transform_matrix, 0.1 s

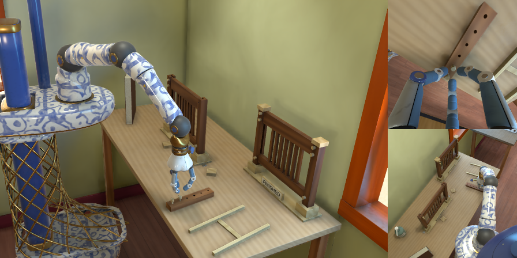R 389 -483 777, 2 -1 -100, 26 -97 2, 21, tips 0 -19 147, 16 10 146, -16 9 147. Base. Camera 6 -1686 1635, 30 85 -44, 95 -32 4
matrix: 0.965 0.261 0.020 0.389 0.262 -0.965 -0.011 -0.483 0.016 0.016 -1.000 0.777; gripper: 0.021; thumb: 0.000 -0.019 0.147; index: 0.016 0.010 0.146; middle: -0.016 0.009 0.147
base: 0.000 0.000 0.000

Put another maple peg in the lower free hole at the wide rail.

matrix: 0.967 0.255 0.004 0.388 0.255 -0.967 -0.007 -0.489 0.002 0.008 -1.000 0.770; gripper: 0.022; thumb: 0.000 -0.018 0.146; middle: -0.017 0.010 0.146
